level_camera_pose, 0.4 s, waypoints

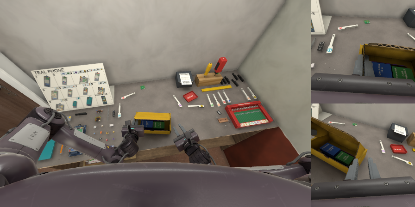R 118 640 255, -28 47 84, 87 -25 42, 22. L -118 684 315, 0 52 86, 100 -2 1, 2. Base. Head 0 57. Camera 1581, 0 84 54, 100 0 0
R529660314472547584587475542022 L470671329500552586600498501002 B500500500 E500500

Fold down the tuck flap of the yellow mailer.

R533654316433538564548457576022 L471672328499555584600500502000 E501500
